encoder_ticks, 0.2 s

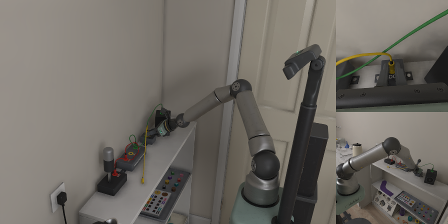R joints 62 52 42 100 -36 -12 -9, 683 -284 55, 85 0 -52, -1 -100 -1, 12. Torso joints 489. Camera 10 1392 1069, 29 -85 -44, -94 -33 3
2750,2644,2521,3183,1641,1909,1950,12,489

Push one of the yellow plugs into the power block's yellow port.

2737,2651,2505,3176,1646,1912,1946,0,489
